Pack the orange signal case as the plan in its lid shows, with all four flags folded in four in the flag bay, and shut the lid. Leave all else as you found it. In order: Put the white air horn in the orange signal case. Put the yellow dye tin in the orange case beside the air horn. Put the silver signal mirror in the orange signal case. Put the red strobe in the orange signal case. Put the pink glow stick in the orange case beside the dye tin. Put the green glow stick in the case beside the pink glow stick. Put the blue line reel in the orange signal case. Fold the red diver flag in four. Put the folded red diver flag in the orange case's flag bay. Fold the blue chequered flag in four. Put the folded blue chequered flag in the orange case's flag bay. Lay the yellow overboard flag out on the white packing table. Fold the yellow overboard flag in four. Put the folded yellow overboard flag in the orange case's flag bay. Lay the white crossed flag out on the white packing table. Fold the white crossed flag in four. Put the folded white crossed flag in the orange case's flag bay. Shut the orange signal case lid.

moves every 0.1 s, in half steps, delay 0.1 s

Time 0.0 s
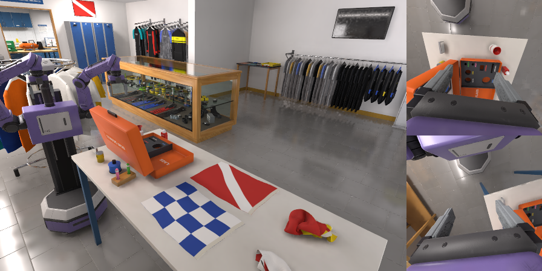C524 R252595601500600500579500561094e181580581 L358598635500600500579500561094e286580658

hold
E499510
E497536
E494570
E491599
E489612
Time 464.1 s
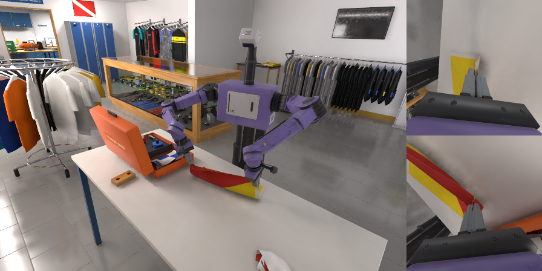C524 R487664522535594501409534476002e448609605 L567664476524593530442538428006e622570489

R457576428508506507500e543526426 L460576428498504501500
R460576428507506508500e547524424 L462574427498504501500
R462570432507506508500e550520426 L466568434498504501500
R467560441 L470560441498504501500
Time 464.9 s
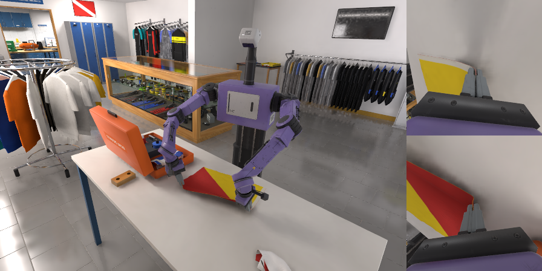C524 R476684504531595506407531482002e461615584 L557684458525593528439538430006e600592491

hold
L500500500
hold
hold
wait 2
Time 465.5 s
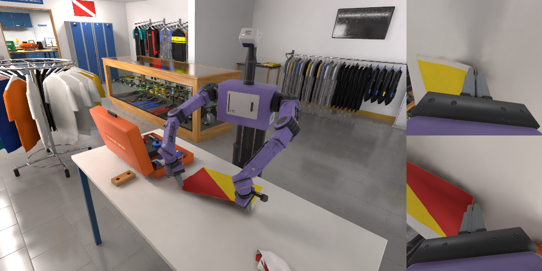C524 R476684503530595505407531482002e462615582 L557684458525593528439537430006e599593491

Le508514498
Le515520498
Le521534497
Le522538499
R500500500 Le521542500
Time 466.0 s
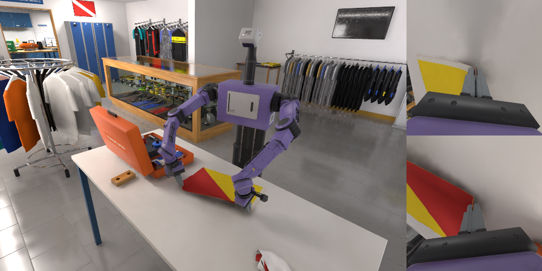C524 R476684503530595505407531482002e462615582 L557684458525593528439537430006e600596491

Le520542503
Le516542505
Le516544507
Le512544509
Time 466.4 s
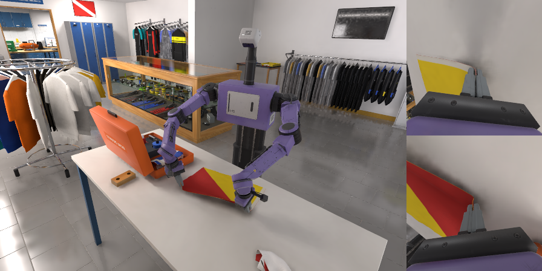C524 R476684503530595505407531482002e462615582 L557684458525593528439537430006e604602492

hold
hold
hold
hold
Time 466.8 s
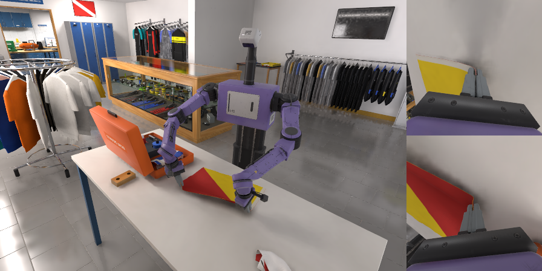C524 R476684503530595505407531482002e462615582 L557684458525593528439537430006e605607493

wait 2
R497502499 L500502500
R497504499 L499504498
R495508498 L498508497
R495510498500500500510 L497510495500500500510
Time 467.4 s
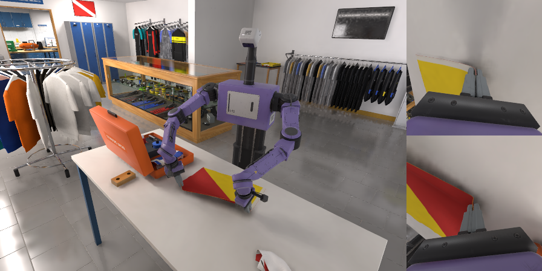C524 R475685503531595505407531482002e462615582 L557685458525593528439537430006e605608493

R495512498500500500507 L495512496
R495510498500500500506 L495510496
R495506498 L495506496
R495502498501500502507 L495502496500500500508
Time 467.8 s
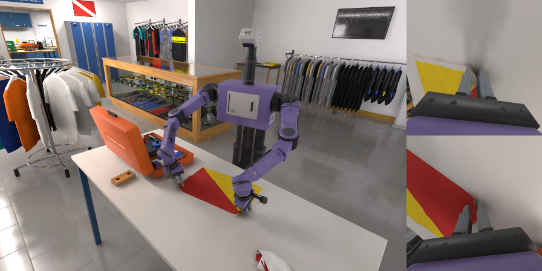C524 R474686503531595505407531482018e463616582 L556686457525593528439537430016e603608494

R492496498 L494496494498500501500
R487492498498500505500 L492492490497500504500
R483488498498500508500 L490488487494500506500
R480486497498500513500 L487486484490500508500e513498495
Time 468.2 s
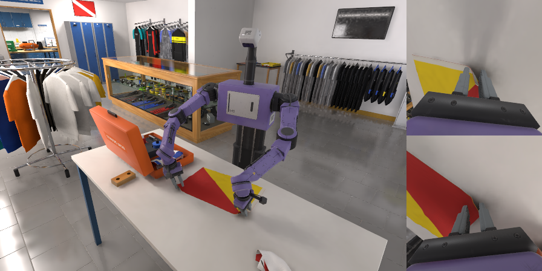C524 R473686502529595505406530482025e463615581 L555686456524593527439536430024e601608494

R477480497497500515500 L486480483487500510500
R476476495498500517500 L485476481486500512500
R478466494496500518500 L486466483484500513500
R481456495496500521503e484482509 L488456486483498514504
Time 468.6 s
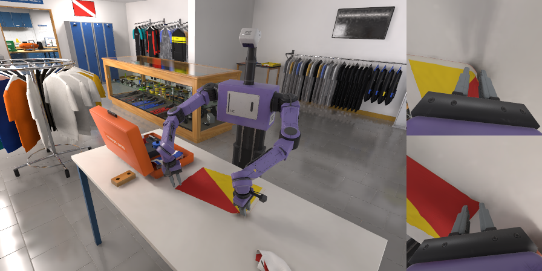C524 R469683502522598504404522482025e461613582 L553683453519596521437529428024e604607493

R490452494496502521500 L489450497483494514500
R500450491496506521505 L493450508483488514505
R513458486496512518500 L498456526484478511500
R526466481499516514505 L503466542486468508505
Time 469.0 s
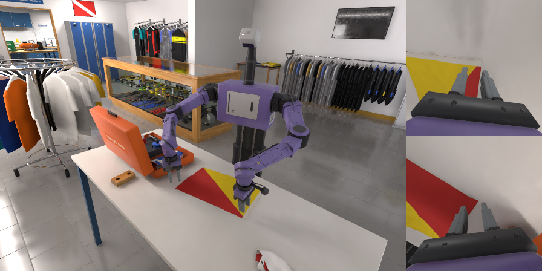C524 R468676501511599502402511483033e459610583 L551676453511599513438517424032e613604490

R539478476499518510500 L506476561490458506500e571486497
R546484472499522507505 L507482570491452505506e567492501
R549490473499522507500 L508486576491448505500
R552490471500524504506e527496467 L509488577492448502505
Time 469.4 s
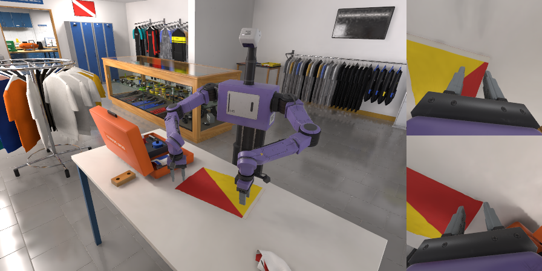C524 R473672497505600501400505493043e460608580 L552672461505600508455509411043e624601489

R551490472500524504500e529498466 L512488578492446502500
R552490471500524504505e532498466 L512488578492446502505
R551492469500524504500e533496465 L510490579492446502500
R552494471500524504500 L510492579494446501500
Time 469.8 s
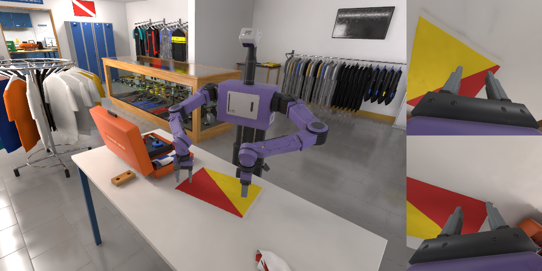C524 R481671492502600500400502506054e464607575 L554670473502600503482504402053e632599490

R555496472499524503500 L505496579495446503500
R556500473499524503500 L503500579497446502500
R557506475499522503500 L496506583498446501500
R558512477499522503503 L494512584498446501503e493502499
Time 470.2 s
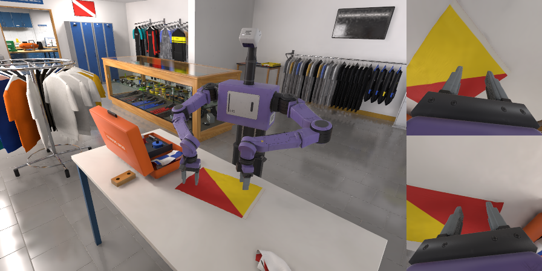C524 R489670488501600500402501519054e469606570 L555669485500600500511500401053e637597490

R558514477500520500500 L490516585500446500500e490508499
R558516477500520500500 L488518585500446500500e483512498
R561516478500520500500 L488520585502446499500
R561516478498520501500e548510475 L486520586500448500500
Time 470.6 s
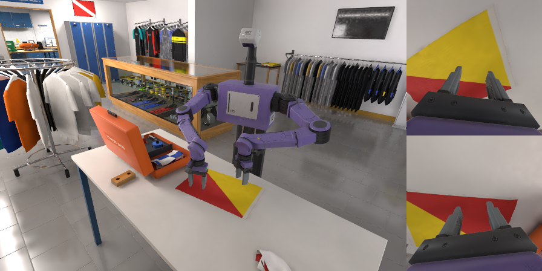C524 R498672484500600500404500529057e476606565 L554672498500600500539500408056e636597490

R561516478498520501500 L489520586500448500500
R561516478500520500500 L488518585500446500500
R561518478500520500500 L488518585500446500500e464514497
R561518478500520500500 L488518585501446502500
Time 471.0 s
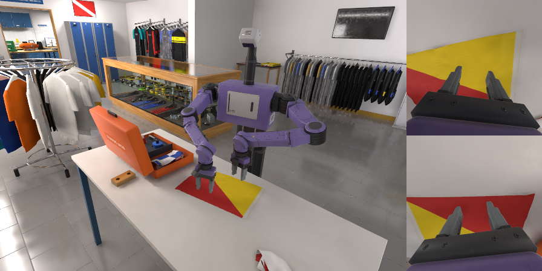C524 R508675480500600500408500540057e484607560 L552675511500600499563499422056e631599489

R555516479500520500500 L489518579501450502500
R549514482500518500500 L489516570501456502500
R538510486498514501500 L491512553500466500500
R528506489 L495508540502476499500
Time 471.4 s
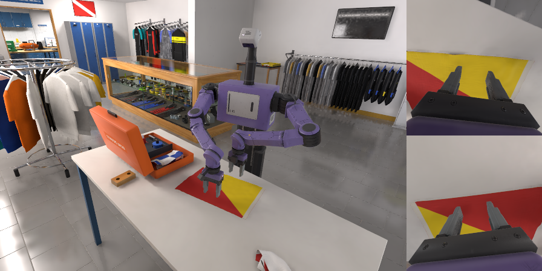C524 R516678477500600501413500549057e493607556 L550677523500600499581500441056e625601489

R515504494 L497504523
R508502498499502498500
L498500505500498500500
hold
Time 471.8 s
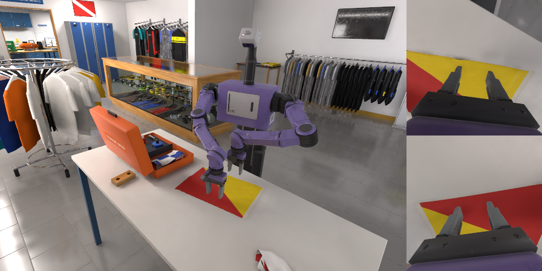C524 R519678476500600500414500551057e497607555 L550678527500600500585500448056e622601489

R500500500500500500500 L500500500
hold
hold
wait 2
R498502501 L498504501
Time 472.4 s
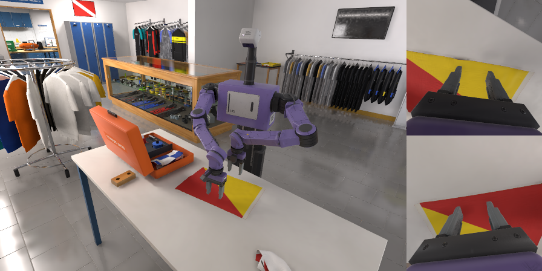C524 R519678476500600500414500551057e497607555 L550678527500600500585500448056e621601489

R497508502500502500500 L498510501
R492518502 L497520499500502500500e500518504
R489528501500504500500 L497528499500504500500
R486536503500506500500 L496536497500506500500
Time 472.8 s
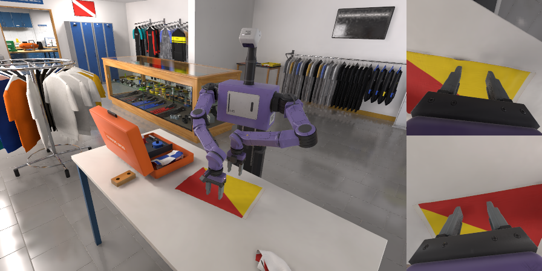C524 R518680476500600500415500552057e497607555 L550680527500600500585500448056e621602489

R486540503500506500500 L496540497500506500500
R486540503500506500500 L496540497
R489536504500504500500 L497536499500504500500
R490530503 L497528499
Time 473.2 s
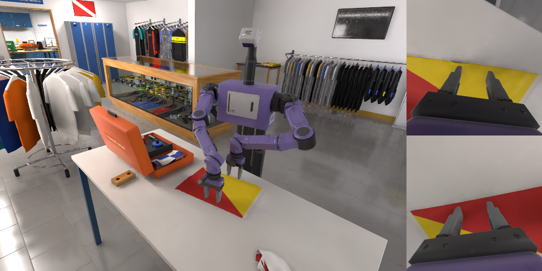C524 R516686476500600500416500555057e498609556 L549686527500600500584500445056e621606490

R494522501 L500522500
R498518501 L500518500
R500514500 L500514500e505514504
R500510500 L500510500e505512504
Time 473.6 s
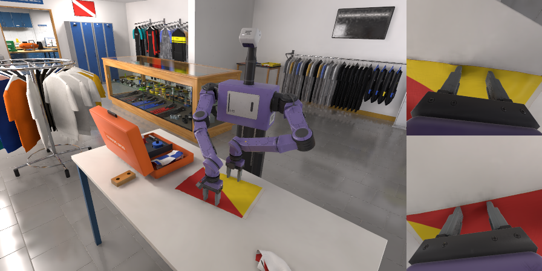C524 R515690477500600500417500555057e500611556 L549690526500600500583500445056e620607491

R500508500 L500506500e504510503
R500506500500500500497 L500506500500500500497e501506502
R500506500500500500509 Le500502500
hold
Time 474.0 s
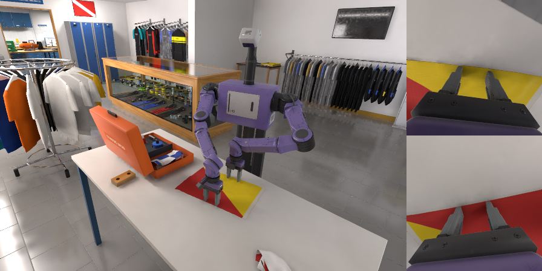C524 R515690477500600500417500555054e501611556 L549690527500600500583500445053e620609491

hold
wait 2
L500506500500500500503
hold
hold
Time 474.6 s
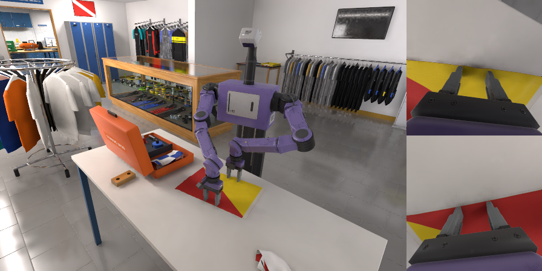C524 R515690477500600500417500555056e501611556 L549690527500600500583500445056e620609491

hold
R498506501500500500490 L502506499500500500490
R498506501500500500490 L502506499500500500490
R498506501500502500497 L502506499500500500490
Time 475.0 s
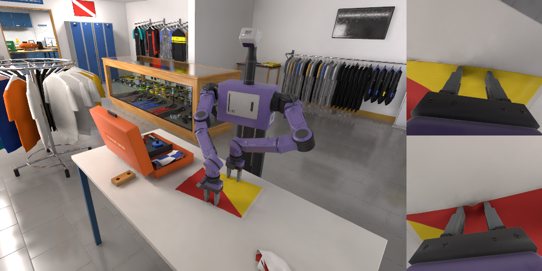C524 R515690477500600500417500555046e501611556 L549690527500600500583500444046e620609491

hold
hold
R500506500502500499500
R500506500502500499490 L500506500502500499490
R500506500502500499490 L500506500502500499490
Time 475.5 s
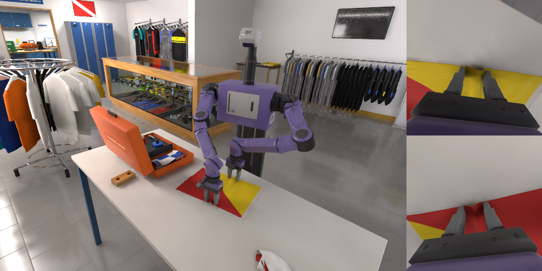C524 R515690477500600500417500556043e501611556 L549690527500600500583500444043e620609491

R500506500500500500497 L500506500502500499497
L500506500500500500500
hold
hold
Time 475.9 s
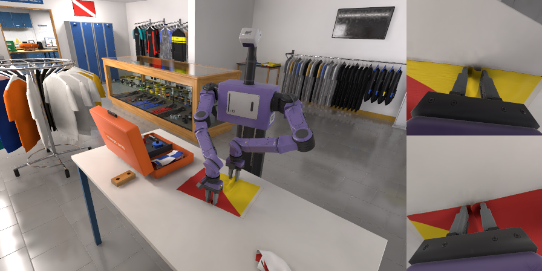C524 R515690477500600500417500555030e501611556 L549690527500600500583500444030e620609491

L501506497
R498506501502500499490 L501506497500500500490
R498506501502500499490 L501506497500500500490
R498506501502500499496 L501506497500500500496
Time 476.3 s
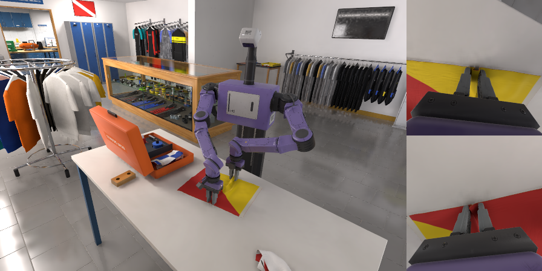C524 R515690477500600500417500555021e501611556 L549690527500600500583500444020e620609491

hold
hold
hold
R500506500500500500491 L500504500500500500492
R500504500500500500491 L500504500500500500492
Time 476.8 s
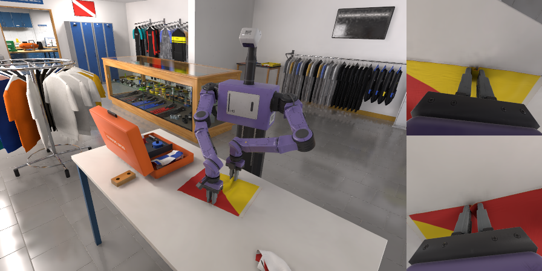C524 R515690477500600500417500555018e501611556 L549690527500600500583500444017e620609491

R500504500500500500495 L500502500500500500494
R498502501 L500500500500500500494
L500500500500500500494
hold
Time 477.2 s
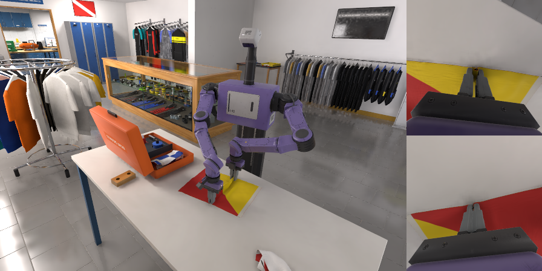C524 R515690477500600500417500555003e501611556 L549690527500600500583500444012e620609491

hold
hold
hold
R500502500
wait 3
R500494500e495506503 L500492500
R498484501 L500484500
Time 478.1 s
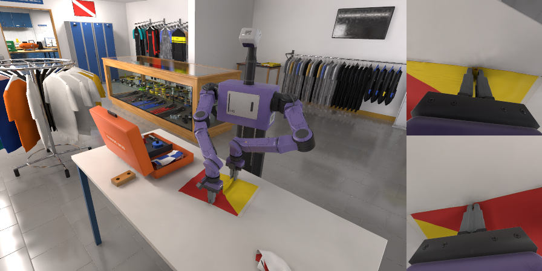C524 R515690477500600500417500555003e501611556 L549690527500600500583500444012e620608491

R499466503 L501466502
R500448504 L502450503
R501432506 L501432506e504466491
R502420508 L501420506e504460491
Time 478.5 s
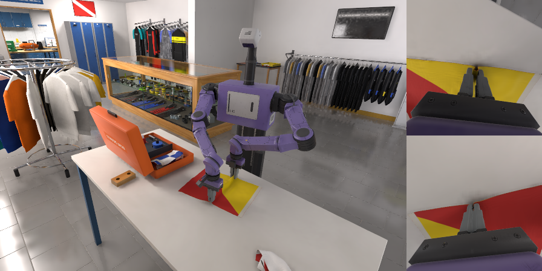C524 R515686477500600500417500555003e497610556 L549686527499600500583500444012e621606490

R499412507500502500500 L503414505e504456491
R496410509502504499500 L504412503501504497500e506454490
R492410511502508499500 L504412500501508497500
R487412514502512499500e460468506 L506412499501512497500
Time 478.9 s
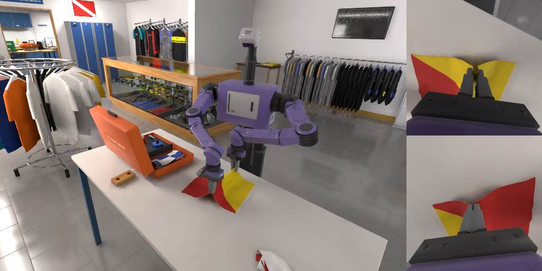C524 R515673478500600499417500556003e490606557 L549673527499600500583500444012e622600489

R479412516500518500500e456470511 L506412494500518500500
R474414519500522500500 L509414491500520500500
R472416520500524500500 L509416488500524500500
R472418520500524500500 L508418486499524498500
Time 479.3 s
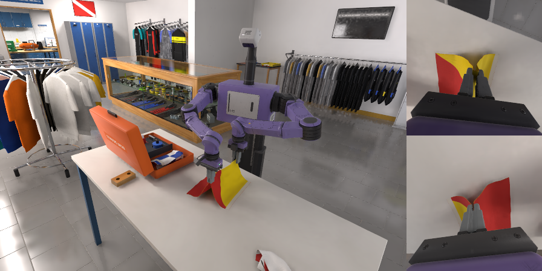C524 R513660480500600499422500563003e483601559 L550660527500600500578500438012e624592488

R469424522500526500500 L506424483499528498500
R467432523499530498500 L505434476499530498500e517472502
R464446525498536497500 L502446467496536497500
R463458528496540497500e451480532 L499458457494540497500
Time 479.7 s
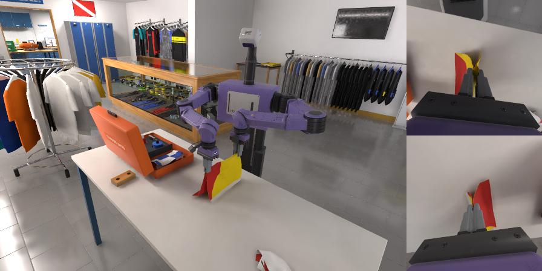C524 R508648483500600499431501573003e476594562 L551648524500600500569500427012e626584488

R459468530495542498500e451488534 L497466449494542497500
R459472530494544497500 L495474446491544496500
R457476531494546497500 L495476446491544496500
R457476531493546495500 L494478444491546496500e509504500
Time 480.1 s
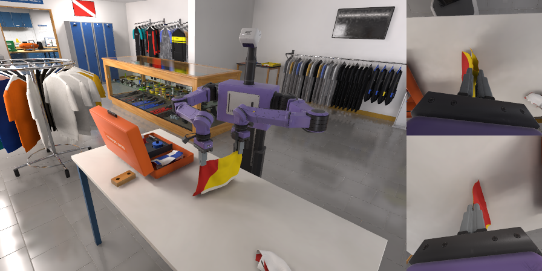C524 R502642488501600496449504586003e468591567 L551642517501600497551496414012e628583488

R456478532493546495500 L494476444491546496500
R458478531491546496500 L494478444492546498500
R458478531492546498500 L493478442492546498500
R459478530492546498500e462486546 L492480440492546498500
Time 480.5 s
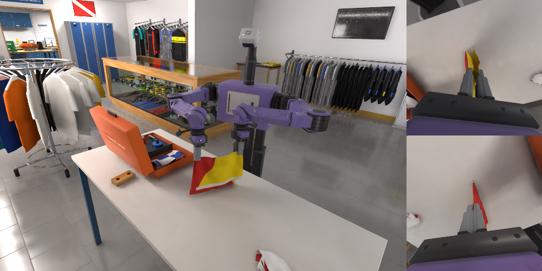C524 R496638493501600491471509595003e460589574 L550638509501600492528491405012e629583488

R461480529492546498500e466488542 L487482441489546497500e497512499
R466484526492546498500e471488539 L480484440490546499500
R471490525491546500500e474490535 L469490437488546500500
R476494523489546501500 L461492435488546502500
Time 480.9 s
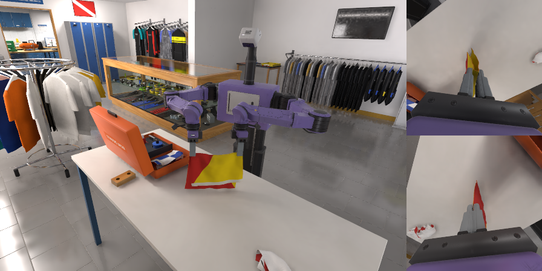C524 R490635497500599486496514599003e455586581 L548635499500599487504487401012e630584488

R480498522490546503500 L456496433489546504500
R482498521489546504500 L453498432487546505500
R484500520490546503500 L450500431487546505500
R484500520489546504500e487490526 L450500431487546505500e478534501
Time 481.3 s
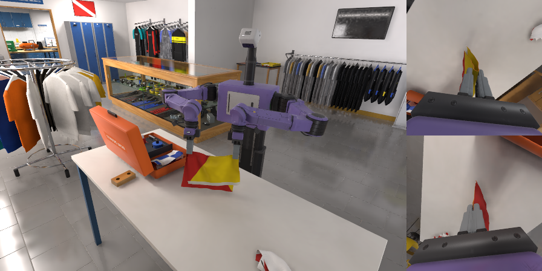C524 R486634501494598481520520596003e452585586 L541634489495598482480481404012e627588488

R484500520489546504500e491492517 L449500432487546505500
R484500520490546506500e491492517 L449500432488546507500
R484500520490546506500e493490513 L449500432488546507500
R484500520489546504500 L450500434488546507500
